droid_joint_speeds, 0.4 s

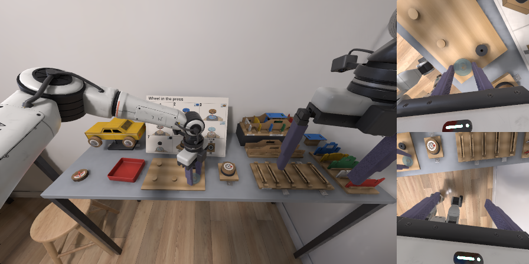R joints 126 41 -100 104 -60 97 -118, 404 -173 271, 0 0 -100, 0 -100 0, 128. L joints 107 25 -122 93 -75 66 131, 484 131 32, 0 0 -100, 95 -31 0, 50. Torso joints 354. Base. Camera 155 23 500, 79 22 -57, 27 -96 0

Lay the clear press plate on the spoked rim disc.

[0.00, 0.00, 0.00, 0.00, 0.00, 0.00, 0.00, 0.00, 0.13, -0.01, 0.10, -0.04, 0.13, 0.17, -0.04, 0.69, 0.000, 0.000, 0.000, 0.000]
